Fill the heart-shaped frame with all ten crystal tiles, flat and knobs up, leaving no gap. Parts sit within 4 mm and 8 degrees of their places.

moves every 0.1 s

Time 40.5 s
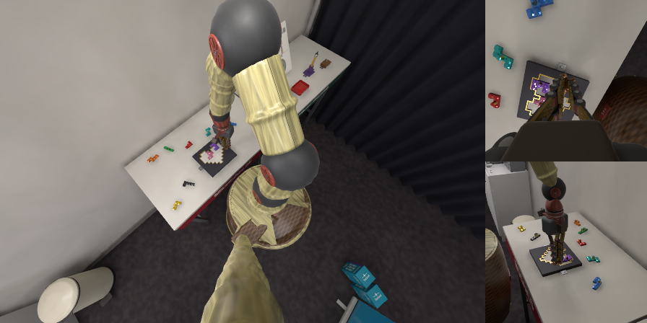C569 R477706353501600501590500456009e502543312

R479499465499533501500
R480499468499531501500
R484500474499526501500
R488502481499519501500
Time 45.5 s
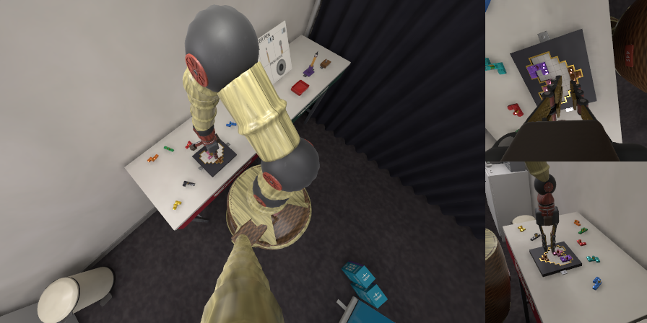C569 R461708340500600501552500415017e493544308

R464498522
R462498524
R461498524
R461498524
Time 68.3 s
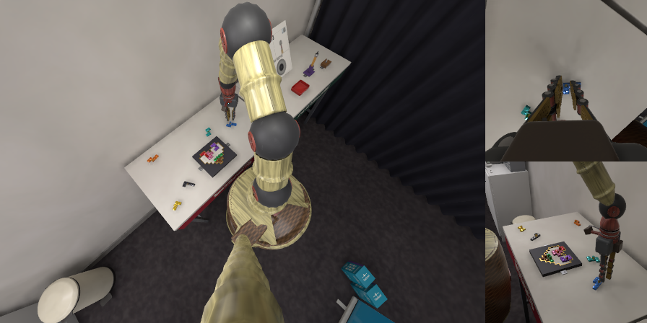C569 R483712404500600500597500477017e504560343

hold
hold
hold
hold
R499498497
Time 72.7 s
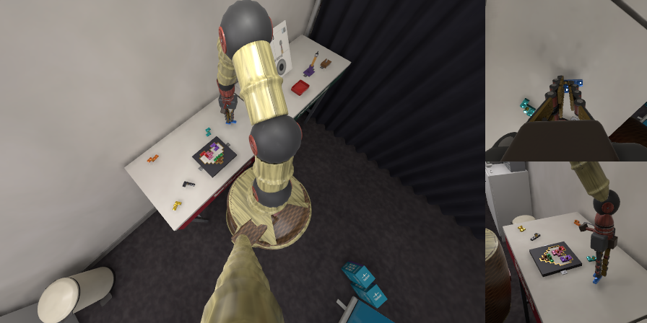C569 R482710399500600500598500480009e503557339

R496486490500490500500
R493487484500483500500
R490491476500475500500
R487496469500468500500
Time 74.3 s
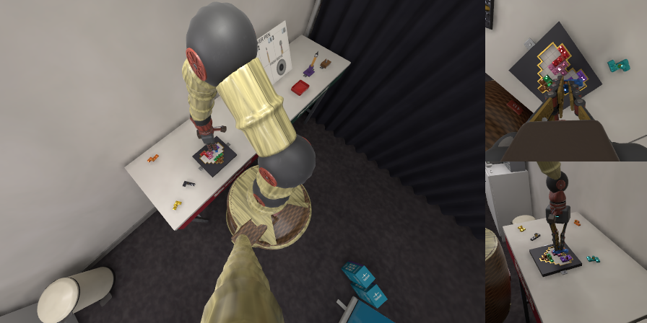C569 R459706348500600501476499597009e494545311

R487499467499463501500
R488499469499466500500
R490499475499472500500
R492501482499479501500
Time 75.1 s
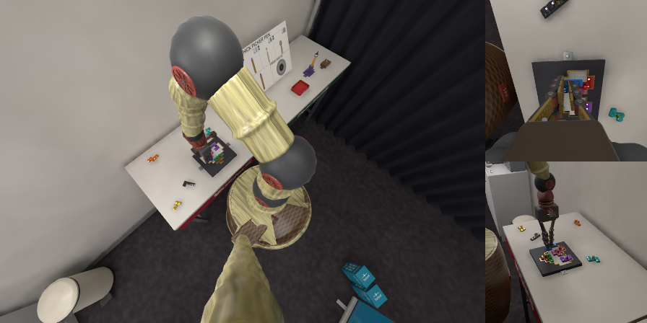C569 R452710333500600500428500570009e489546305

R501505500
R501503500
R501501500
hold
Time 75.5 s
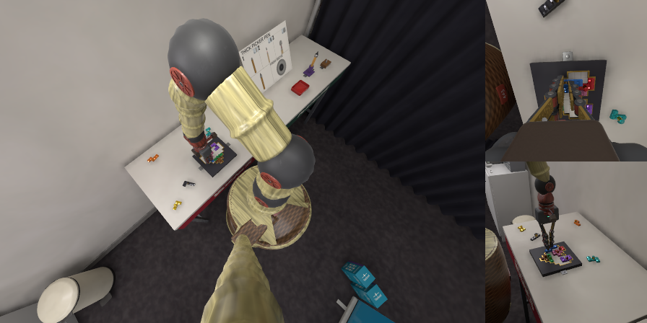C569 R452712334500600501428499570009e487547306

hold
hold
hold
R502499501
R503499501
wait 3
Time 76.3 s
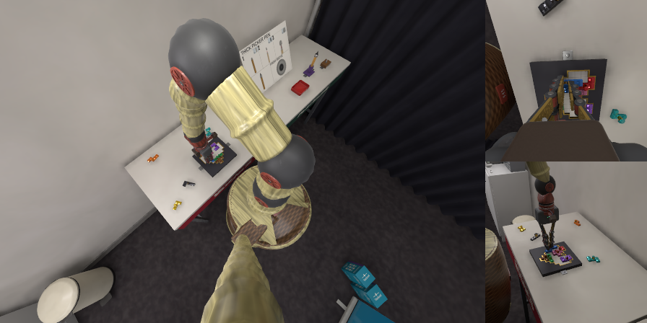C569 R453712334500600501428499570009e488547306

hold
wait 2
R501500501
hold
R501501500
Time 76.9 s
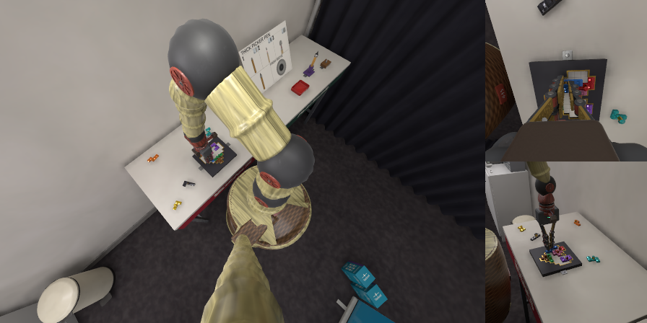C569 R453712334500600500428499570009e487548307

R502502500
R502503500
R501503500
R501502499
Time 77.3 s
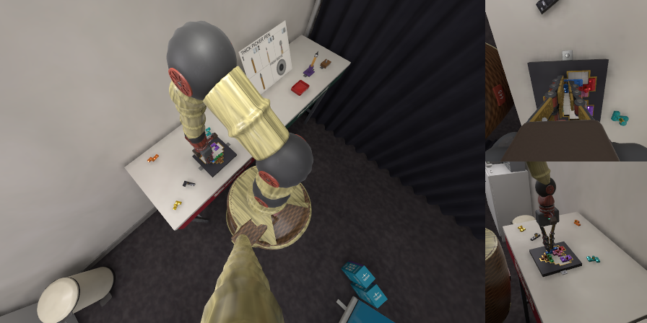C569 R453714334500600501428499570009e486549308

R502502499
R502501499
hold
R501499500
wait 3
R502499500500500500510
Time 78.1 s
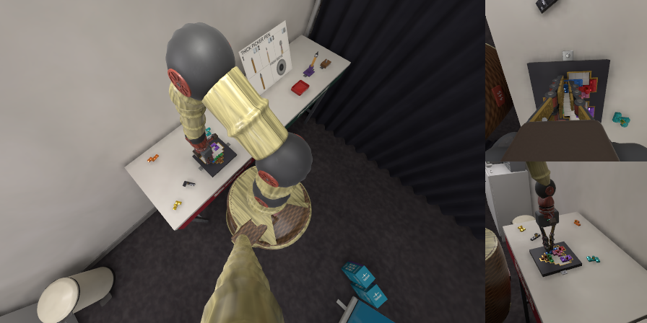C569 R453715334500600501428499570009e485550308

R502499500500500500508
hold
hold
hold
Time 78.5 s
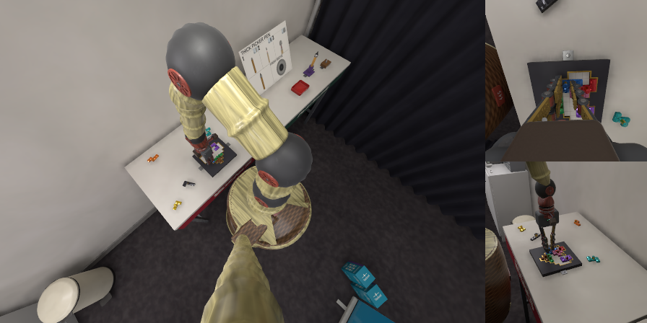C569 R453715334500600501428499570019e485550308

hold
R501497500
R501493500
R500488499
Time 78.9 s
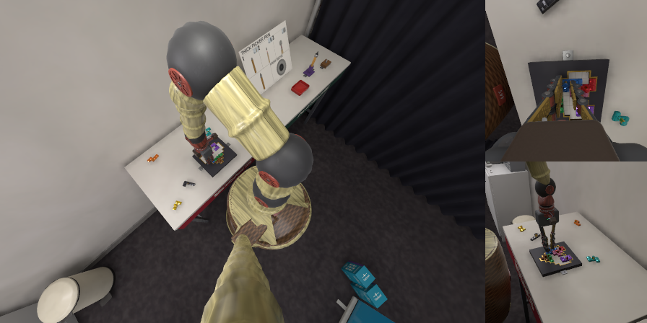C569 R453714334500600501428500570017e486549307

R499485497
R495484493500502500500
R489486486500503500500
R481490478499504500500
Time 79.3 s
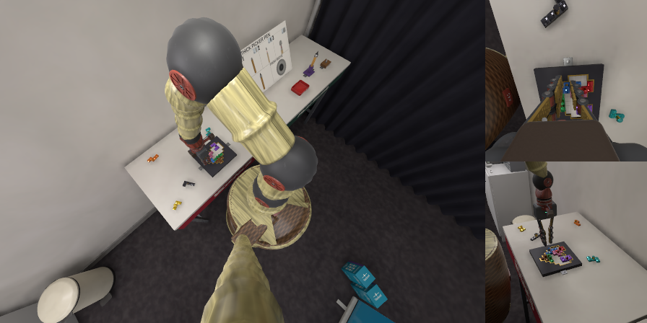C569 R449708329500600501431499572017e488545303

R474495471499506500500
R469498465500507500500
R466499462500507500500
R467500462499508501500
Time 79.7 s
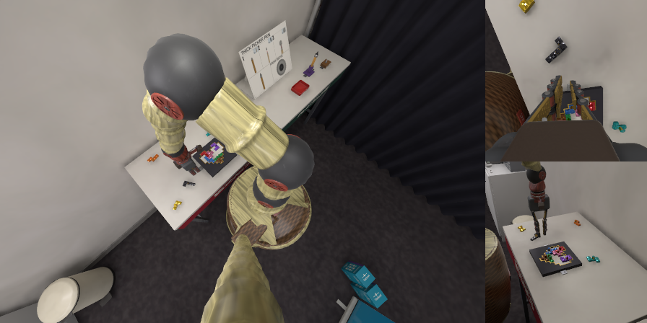C569 R435707314501600502438499579017e482546295

R468501463499508501500
R472503468499507501500
R478507475498505501500
R486508483498503501500
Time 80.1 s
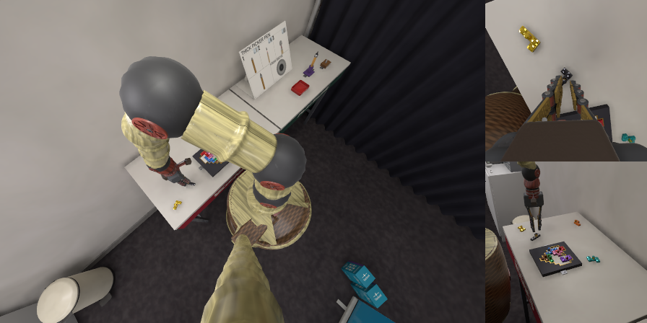C569 R424710302501600501446500584017e475549290

R493505491499502501500
R498502497
R500500499
hold
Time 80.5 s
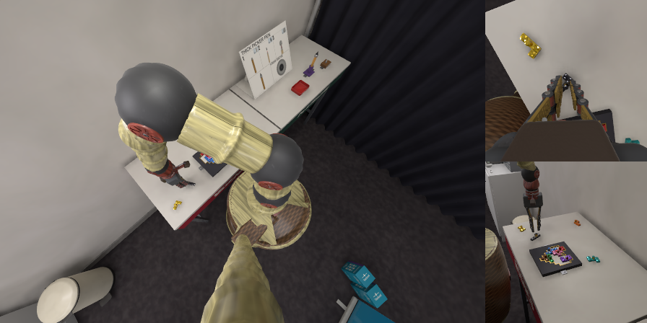C569 R422711300500600500447500585017e472550289

hold
hold
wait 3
R504502501500500500507
R506506503500501500500
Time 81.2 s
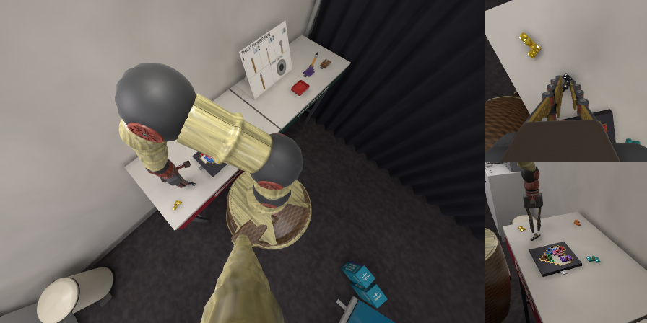C569 R423713301500600500447500585017e472551289

R506509503
R505509502500501500500
R503508501
R502506501
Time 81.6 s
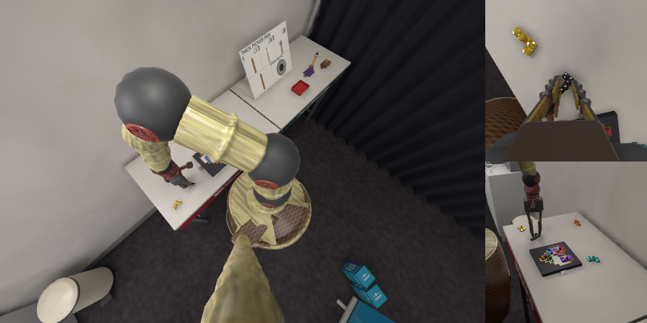C569 R424717301500600500448500585024e469553290

hold
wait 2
R501499500500500500476
hold
hold
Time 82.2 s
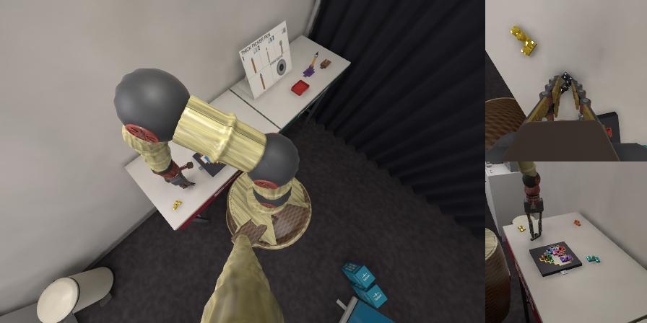C569 R424718302500600500448500585024e469554291

Re492497501
Re492497503
hold
hold
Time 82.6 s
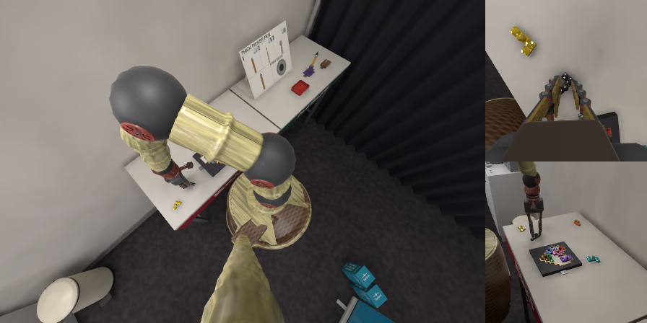C569 R424718302500600500448500585023e468553291

hold
hold
hold
hold
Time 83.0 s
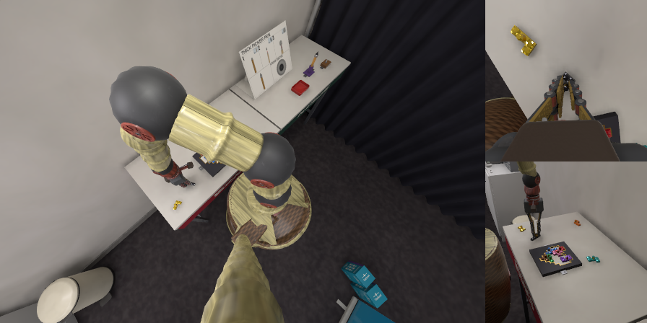C569 R424718302500600500448500585011e467553291

hold
R501497500
R501494500
R502489499
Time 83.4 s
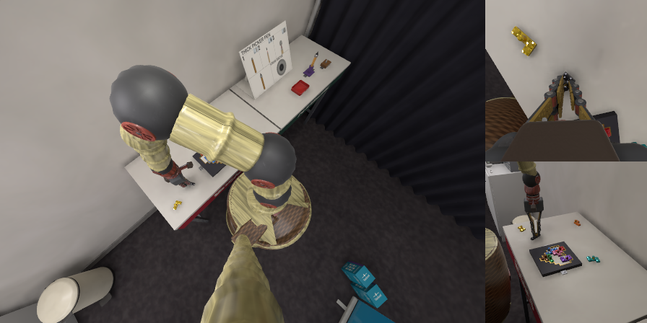C569 R424716302500600500448500585011e468553291

R502483499
R501480500
R501486500
R501495500
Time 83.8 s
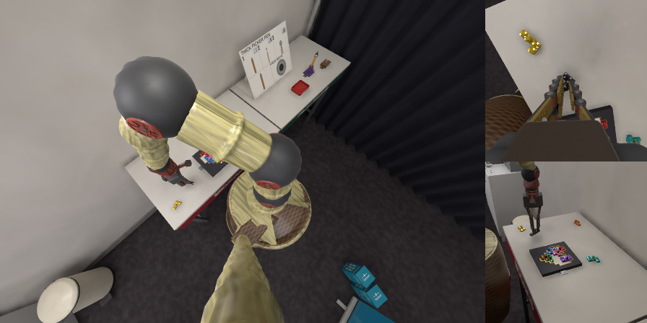C569 R424711301500600500448500585011e472549290

hold
hold
R503493501500501501500
R505489503500504501500
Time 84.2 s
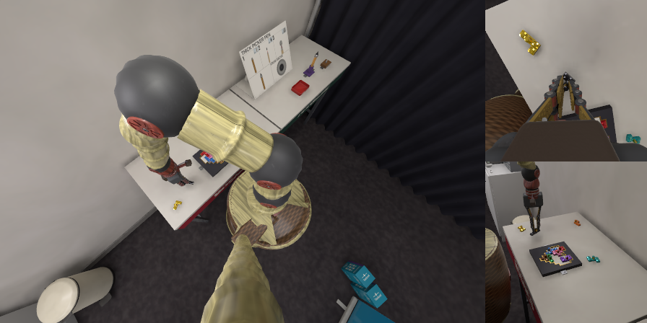C569 R425709302500600500449500586011e474548289

R508487507500509500500
R511488511500515499500
R516492517500523500500
R520496522500529500500
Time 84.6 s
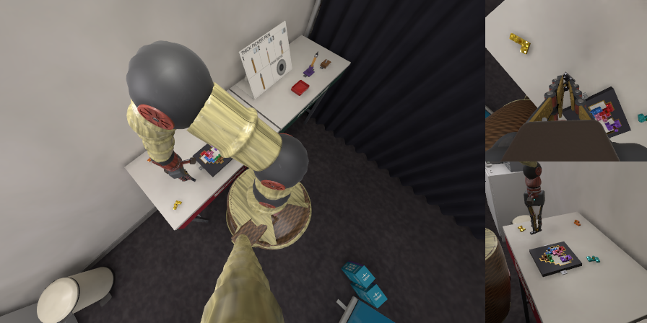C569 R430706308500600500475500597011e479545291

R523499525500533500500
R524498526501534499500
R525499525501535499500
R524499525501535500500
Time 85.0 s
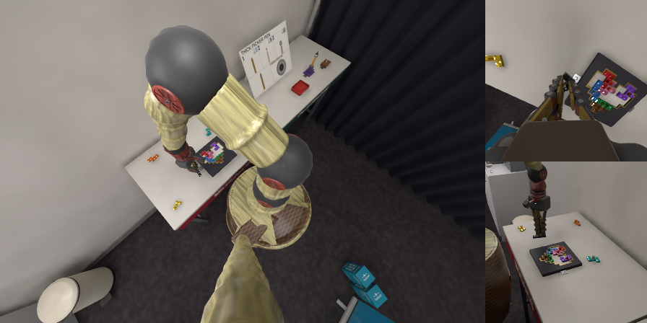C569 R439706319500600499526501596011e483544296

R525499525501535500500
R525498526501534499500
R524498526501534499500
R524498526501535499500
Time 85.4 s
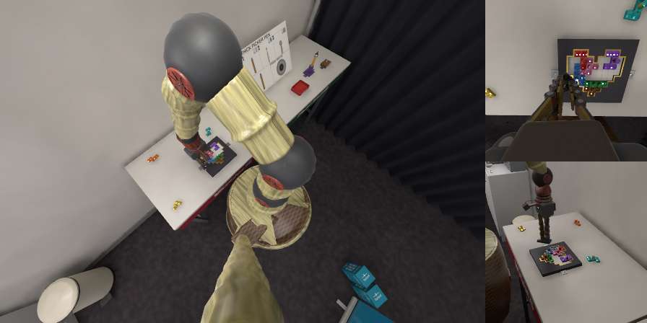C569 R449706330500600500571501570011e488544302

R524498526501535499500
R524498525501534500500
R524499524501533500500
R522499523500531499500
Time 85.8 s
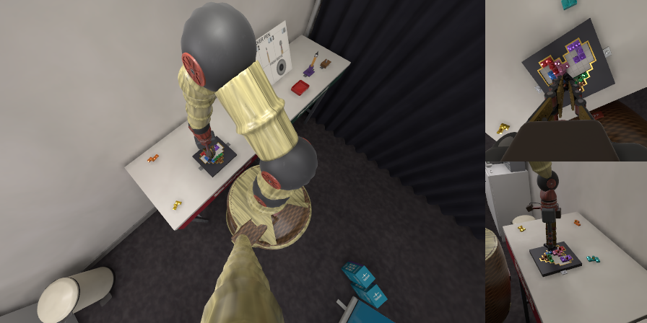C569 R459706340499600500596501526011e493543307

R518499519500526499500
R513500515501519499500
R508504509501511499500
R505508504501505500500
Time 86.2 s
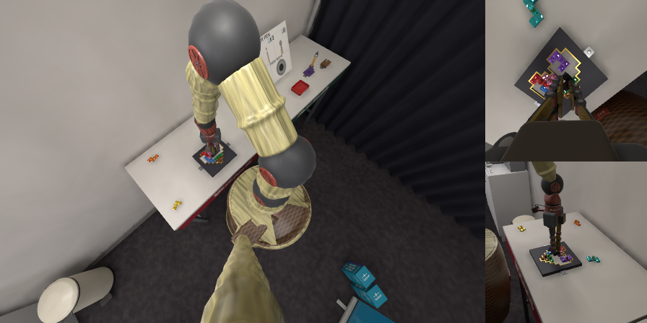C569 R464708346500600500600500502011e495544311

R502509501501502500500
R501508500
R501506499
R501504499
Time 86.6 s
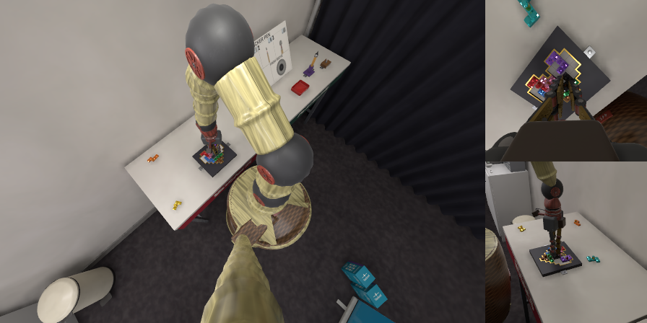C569 R464711346500600500600500501011e493547313

R501501500
hold
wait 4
R501500499
R501501499
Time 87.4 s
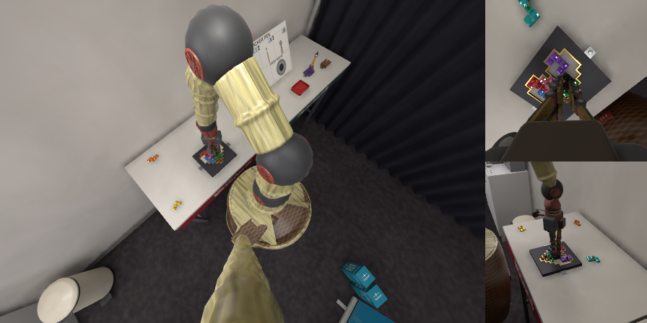C569 R464712346500600500600500501011e493547314

R501502500
R501502500
R501502500
R501502499
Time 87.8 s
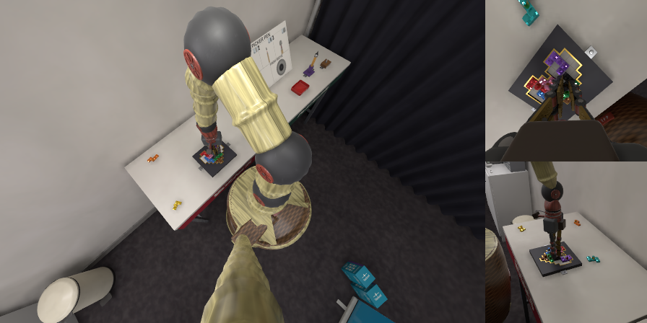C569 R464713346500600500600500501011e492548315

R502502499
R502502500
R502502500
R501501500
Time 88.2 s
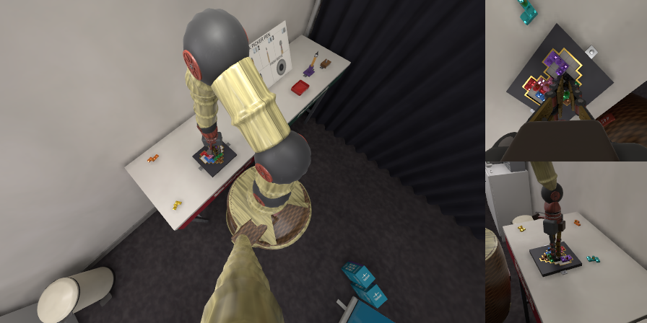C569 R464715346500600500600500501011e491549316

hold
hold
R501499500500500500510
R501499500500500500506
hold
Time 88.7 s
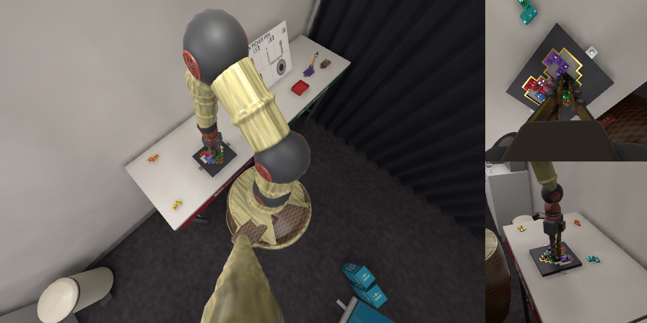C569 R464715346500600500600500501013e491549316

hold
hold
hold
R501497500
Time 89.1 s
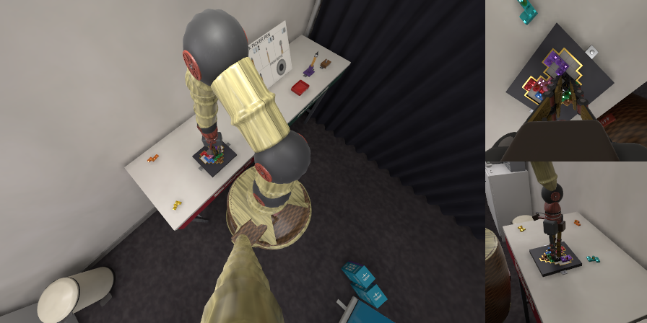C569 R464715346500600500600500501017e491549316

R501492500
R501488501
R501485502500501501500
R499485508500502500500
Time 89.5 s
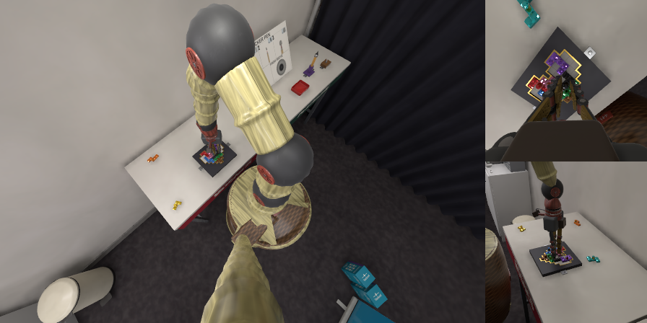C569 R464710347500600500600500500017e493547313

R495487517500504500500
R490491528499507500500
R487495538499510500500
R485498545500511500500
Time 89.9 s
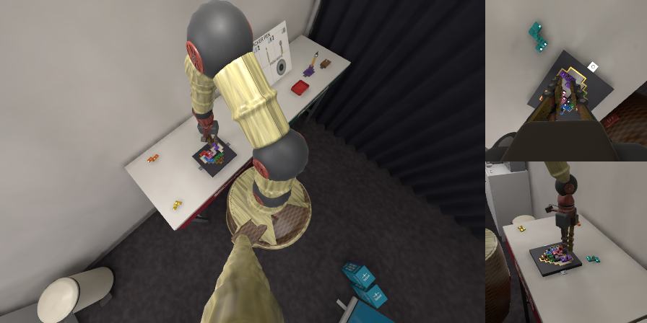C569 R459707361500600499599500488017e493548318

R484499548501512500500
R484499547501512500500
R484501546501512500500
R486504540501510500500
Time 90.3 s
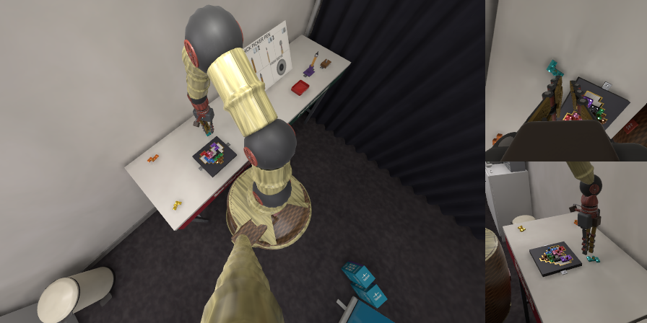C569 R451709381500600499596499471017e488554328

R489507531501508501500
R494507520501506501500
R498504510
R499501504
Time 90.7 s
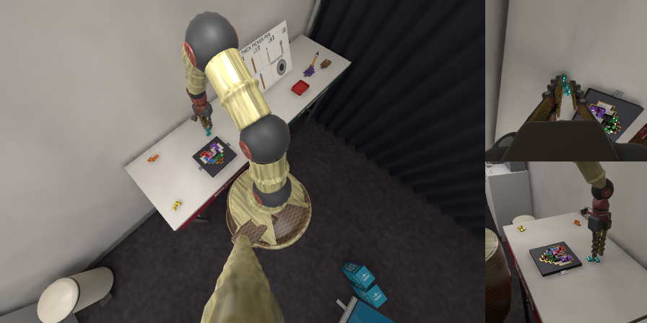C569 R449712388500600500593500464017e486559334

hold
hold
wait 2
R500499499
hold
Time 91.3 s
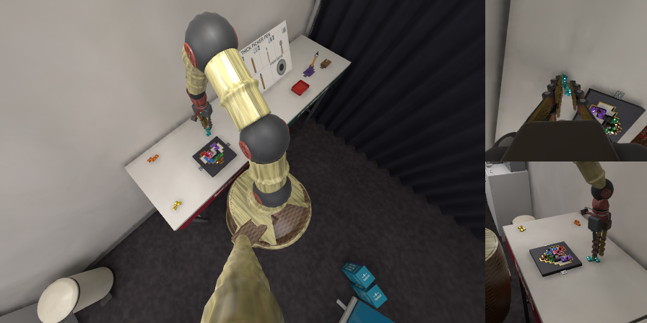C569 R449712388500600500593500464017e486560335

hold
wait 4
R500502496500500500507
R499506494
R499509494
